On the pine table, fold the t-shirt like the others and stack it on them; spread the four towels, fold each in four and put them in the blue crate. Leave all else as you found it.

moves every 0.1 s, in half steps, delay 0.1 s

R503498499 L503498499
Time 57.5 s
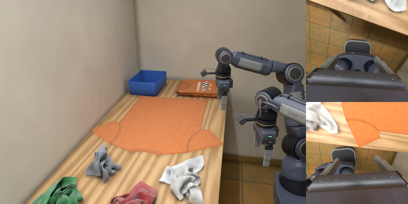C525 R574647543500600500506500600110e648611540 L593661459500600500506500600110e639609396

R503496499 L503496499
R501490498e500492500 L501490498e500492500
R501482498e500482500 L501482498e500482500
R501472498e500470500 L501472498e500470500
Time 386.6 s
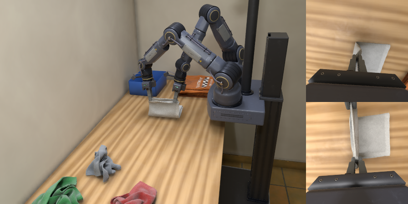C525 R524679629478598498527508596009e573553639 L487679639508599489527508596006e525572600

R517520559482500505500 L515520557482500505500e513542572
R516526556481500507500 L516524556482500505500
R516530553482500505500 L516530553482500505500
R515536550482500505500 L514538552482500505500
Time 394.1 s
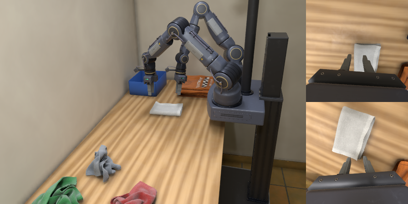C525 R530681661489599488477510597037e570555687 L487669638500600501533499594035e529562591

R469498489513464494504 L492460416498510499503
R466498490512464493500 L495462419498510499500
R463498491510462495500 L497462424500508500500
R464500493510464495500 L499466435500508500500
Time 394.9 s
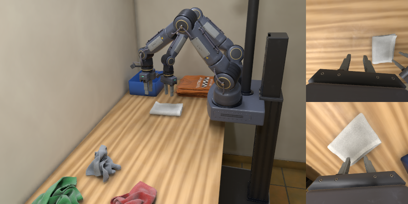C525 R514682658503600498432503573041e559565686 L486655611500600500545500589038e536552570

R456514495491466487500 L517474463500514500500
R452520493491464487500 L520476465500514500500
R451524495491464487500 L522478466500512500500
R449528498491466487500 L524480470500512500500
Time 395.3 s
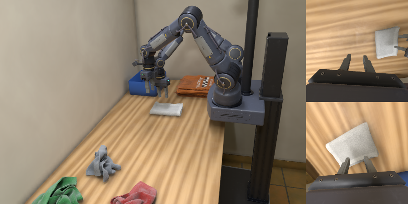C525 R503686657515599494415516550044e550578689 L489650602500600500554500584038e542548564

R446532499491466487500 L527480472498514499500
R449530498492468490500 L527484480498512499500
R456526498494474491500 L526486486500510500500
R467518500496480495500 L521490490500508500500
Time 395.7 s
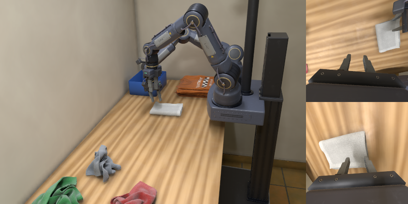C525 R493692657523597492409525533044e542593686 L494647599500600500561500580038e547546559

R477514499498486496500 L516492494
R488506500498492499500 L511496498500502500500
hold
hold
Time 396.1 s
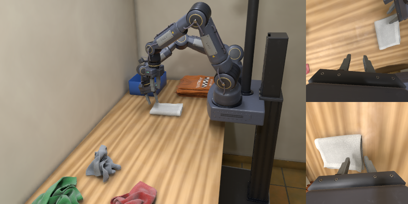C525 R490694657526596493407527526044e540599684 L496646598500600500563500578038e549545558

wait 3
R502498501 L502498501
R502498504 L502498504
hold
hold
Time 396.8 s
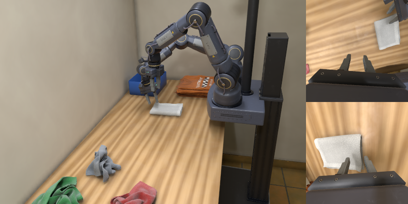C525 R490694657526596493407527526044e540598684 L496646598500600500563500578038e548545558

hold
R503504499
R503508499
R503514499
R503516499
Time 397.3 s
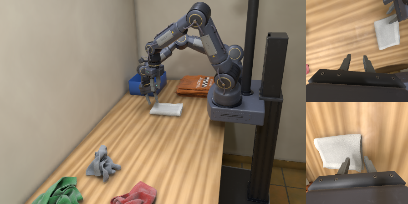C525 R490695657526596493407527526044e539599684 L496646598500600500563500578038e548545558

R506522499
R504524500
R504524500
R502522501501500503500
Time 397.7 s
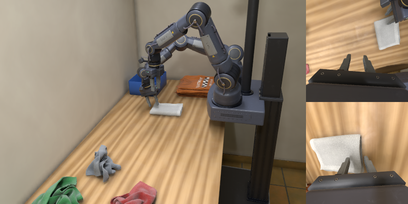C525 R491700657526596493407527526044e539602684 L496646598500600500563500578038e548545558

R502520501
R502518501
R502514501
R503510499
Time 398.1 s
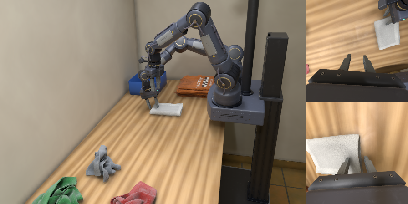C525 R491704657525597493407526526045e538605684 L496646598500600500563500578038e548545558

hold
hold
R503504499500500500497
hold
R503504499498500499494
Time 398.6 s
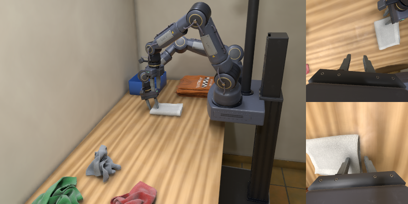C525 R491704657524597493407525526044e538605683 L496646598500600500563500578038e548545558

R504504500499500497500
R506504499499500494496
R507504500499500494500
R508502498499500494496
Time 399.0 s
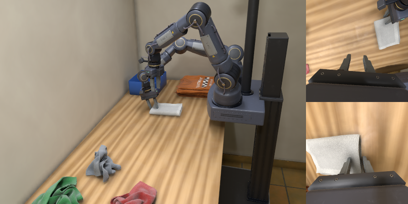C525 R491704657527596492408528526035e538606683 L496646598500600500563500578038e548545558

R508504498499500494500
R508502498497500493496
R508502498495500492500
R508502498497500491496
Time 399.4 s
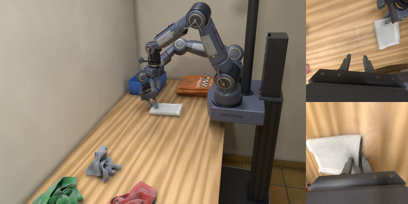C525 R492704657532594491409533526028e537608683 L496646598500600500563500578038e548545558

R509502497498500492500
R509502497498498489496
R509504497496498488500
R508502498496500488495
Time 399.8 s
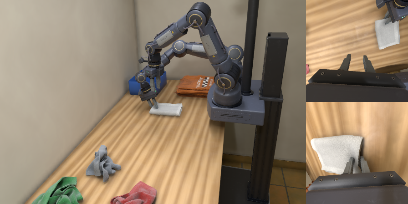C525 R493704656539592489412540525021e536613681 L496646598500600500563500578038e548545558

hold
R508502498499500497491
R511500498499500497492
R508502498500500500495
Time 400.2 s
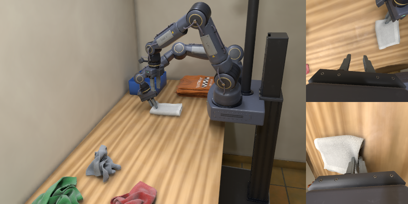C525 R494704656542590488413544524010e536614680 L496646598500600500563500578038e548545558

R508502498500500500495
R508502498500500500495
hold
hold
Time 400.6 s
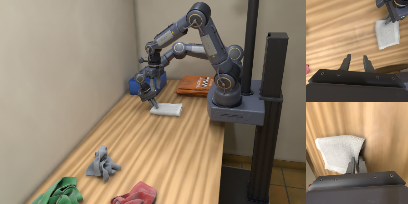C525 R494704656542590488413544525009e536613681 L496646598500600500563500578038e548545558

R504502500500500500495
R504502500500500500495
R506502499500500500495
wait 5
R504494500501498503500
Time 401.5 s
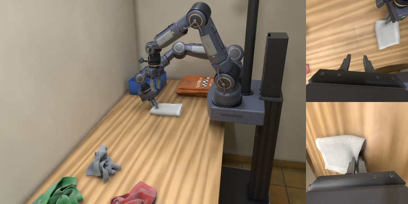C525 R494704656542590488414544525008e536613681 L496646598500600500563500578038e548545558

R506486499502498508500
R507476500501500513500
R508468498503500514500e515448524
R510462499504500517500
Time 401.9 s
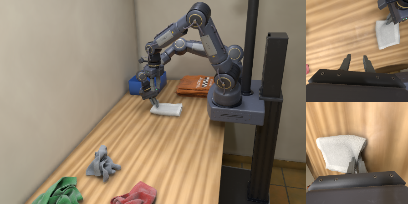C525 R495700656535593490410537525008e538605684 L496646598500600500563500578038e548545558

R511458498505500518500
R514456497504500517500
R515458495504500517500
R514462497505500515500
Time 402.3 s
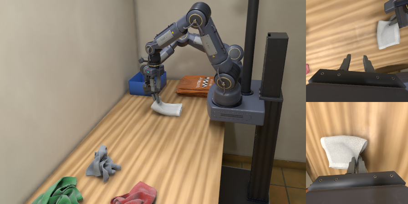C525 R497692655524597493407525526008e543592687 L496646598500600500563500578038e548545558

R514468497504500512500
R511476498503500509500
R508484498502500508500
R506490499
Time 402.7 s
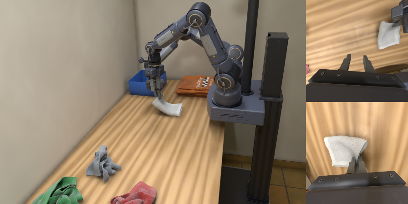C525 R499687654517598495405518527008e546584688 L496646598500600500563500578038e548545558

hold
hold
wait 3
R508484498501502503500
R517470496501502506500
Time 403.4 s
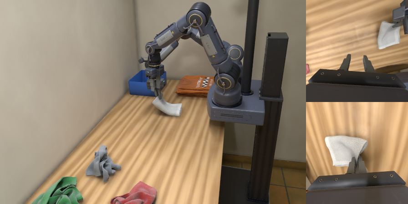C525 R500686654517598495405517527008e547583688 L496646598500600500563500578038e548545558

R525452495503504509500
R529442495502504511500
R530428493504506512500
R532422494506508513500
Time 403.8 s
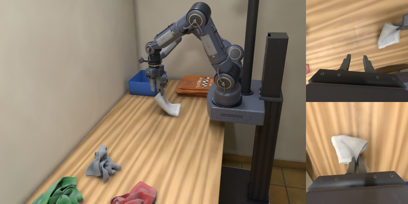C525 R505676653510599497405511530008e555571689 L496646598500600500563500578038e548545558

R525414497505510515500
R517416504505514515500
R510418511503522509500
R506426520501532503500
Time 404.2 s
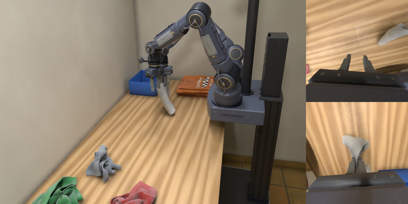C525 R509659653500600500407500538008e567558688 L496646598500600500563500578038e548545558

R504428531500536500500
R504428538500540500500
R506436542500538500500
R503442547500538500500
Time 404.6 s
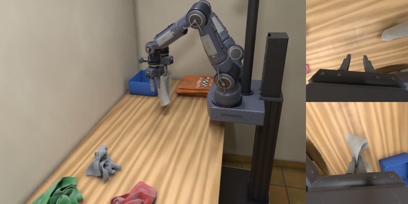C525 R510644660500600500420500560008e576552690 L496646598500600500563500578038e548545558

R502454549500538500500
R502464549500540500500
R502474549500540500500
R500476548500538500500
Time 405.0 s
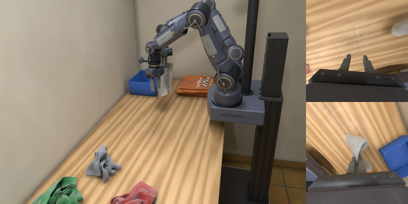C525 R510636670499600499439500579008e581550691 L496646598500600500563500578038e548545558

R499480549501538498500
R498480551501540498500
R494482553500540500500
R493482555502538501500
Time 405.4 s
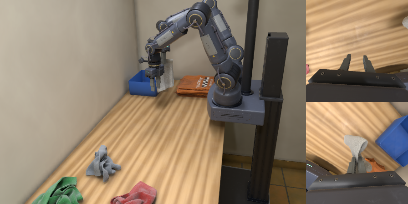C525 R509632680500600500463500593008e583549693 L496646598500600500563500578038e548545558

R491484558502538501500
R491486558500538500500
R490488560500540500500
R487488561500540500500
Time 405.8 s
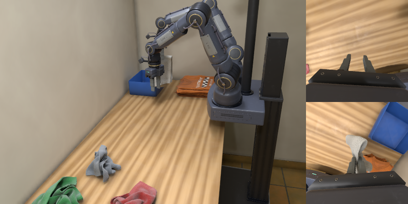C525 R507629692500600500488500599008e583550694 L496646598500600500563500578038e548545558

R485488564500540500500
R485490564500538500500
R486492567500538500500
R485494568502538501500
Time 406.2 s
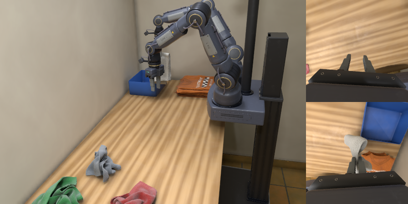C525 R503627707500600500519500598008e580553697 L496646598500600500563500578038e548545558

R484494561502534501500
R485496552500528500500
R490498538500522500500
R495500530500516500500
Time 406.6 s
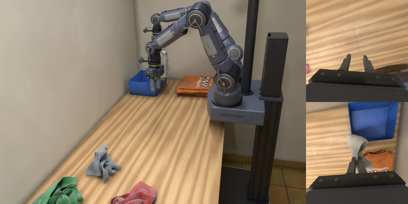C525 R500626717500600500537500593008e575557699 L496646598500600500563500578038e548545558

R497498515
R500498504500504500500
hold
hold
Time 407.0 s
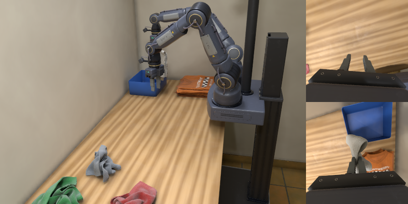C525 R499626720500600500542500591008e574558699 L496646598500600500563500578038e548545558

hold
hold
hold
hold
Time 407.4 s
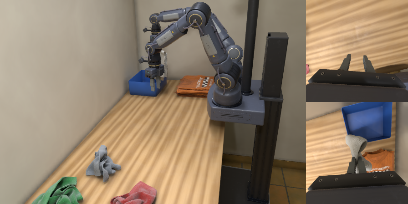C525 R499626720500600500542500591008e574558699 L496646598500600500563500578038e548545558

hold
hold
R504498498 B505496503
B515487510
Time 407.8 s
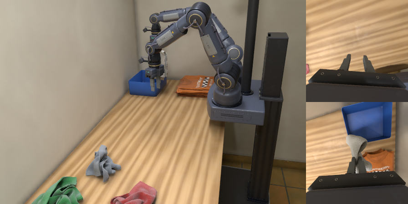C525 R499626720500600500542500591008e574557700 L496646598500600500562500578038e548545558

L499500502 B527476519
B536468525
B541464529
R502498501 B539466527
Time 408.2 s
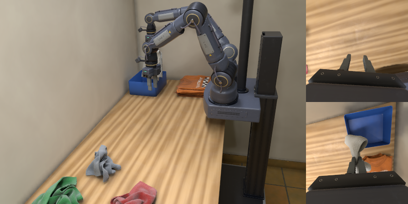C525 R486626726500600500537500593008e559558712 L489646605500600500558500581038e542545569

B531473522
B518484513
hold
hold
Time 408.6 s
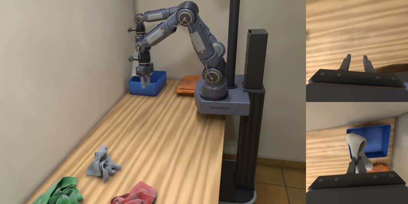C525 R472627733500600499532500595008e550557719 L482646611500600500554500584038e539545576

hold
R499502502500498500500
hold
hold
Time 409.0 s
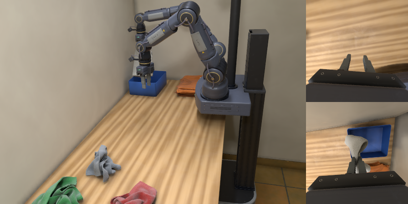C525 R472626732500600500532500595008e550557719 L482646611500600500554500584038e539545576

hold
hold
hold
R501498498
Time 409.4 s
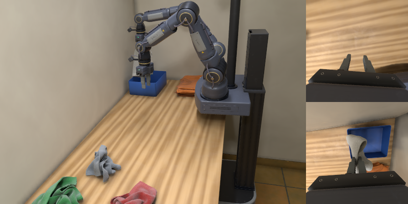C525 R473626732500600500532500595008e550557719 L482646611500600500554500584038e539545576

R503498499
R503498499
hold
hold
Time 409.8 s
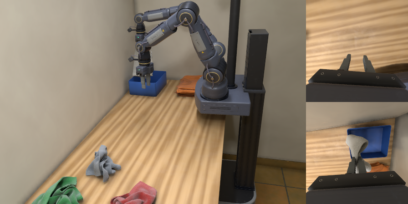C525 R473626732500600500532500595008e550557719 L482646611500600500554500584038e539545576

hold
hold
hold
hold
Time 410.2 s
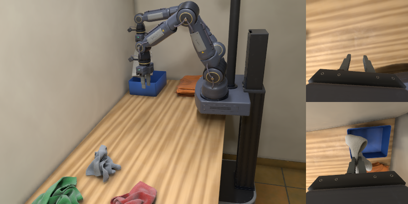C525 R473626732500600500532500595008e550557719 L482646611500600500554500584038e539545576

hold
hold
hold
hold
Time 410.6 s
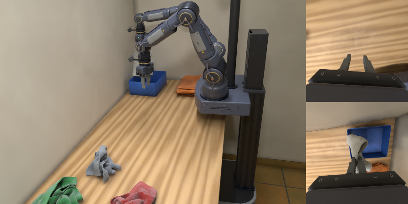C525 R473626732500600500532500595008e550557719 L482646611500600500554500584038e539545576

hold
hold
hold
hold
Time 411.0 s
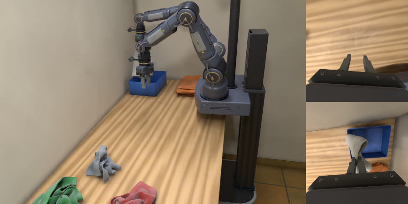C525 R473626732500600500532500595008e550557719 L482646611500600500554500584038e539545576

hold
hold
hold
hold
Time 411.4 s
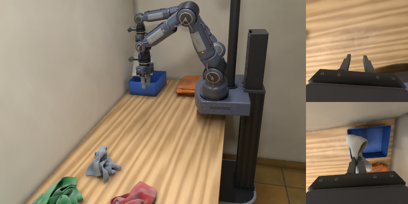C525 R473626732500600500532500595008e550557719 L482646611500600500554500584038e539545576

hold
hold
hold
hold
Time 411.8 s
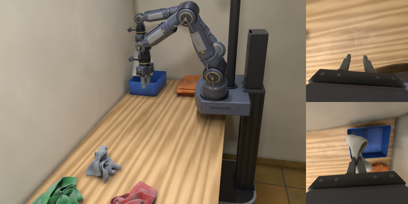C525 R473626732500600500532500595008e550557719 L482646611500600500554500584038e539545576

hold
hold
hold
hold
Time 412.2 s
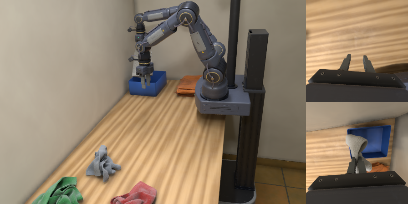C525 R473626732500600500532500595008e550557719 L482646611500600500554500584038e539545576

hold
hold
R502508497
R502518494
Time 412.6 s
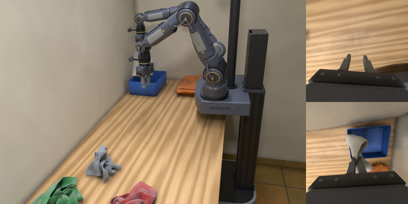C525 R473626732500600500532500595008e550557719 L482646611500600500554500584038e539545576

R502530489
R502536489
R502544489
R502550489
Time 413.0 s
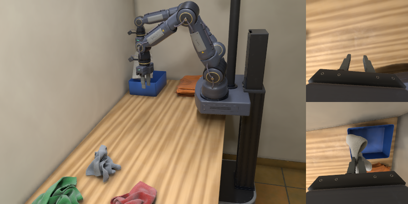C525 R472633730500600500532500595008e548558719 L482646611500600500554500584038e539545576

R503552492
R502554494
R502550497
R503552499
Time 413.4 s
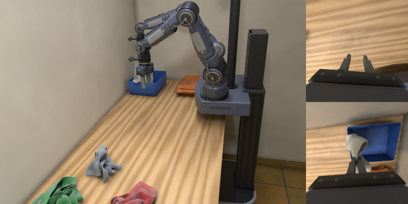C525 R472644728500600500532500595008e546561720 L482646611500600500554500584038e539545576

R503552499
R503552502
R506550509
R508546517
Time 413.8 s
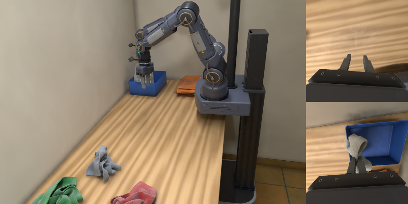C525 R473655729500600500532500595008e543564721 L482646611500600500554500584038e539545576

R510538528
R512534536
R516532541
R516530539
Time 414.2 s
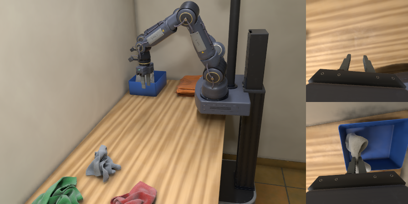C525 R475664735500600500532500595008e542567725 L482646611500600500554500584038e539545576

R515532540
R513532539
R514534537
R515536536
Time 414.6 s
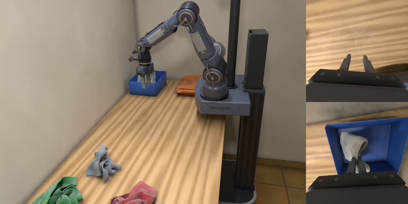C525 R477671743500600500532500595008e542571729 L482646611500600500554500584038e539545576

R515536536
R512536536
R512536534
R513538532
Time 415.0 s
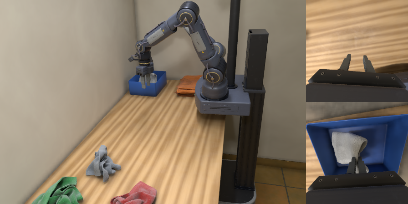C525 R480679751500600500532500595008e541575733 L482646611500600500554500584038e539545576

R514540533
R513538532502498501500
R511540531
R511540531
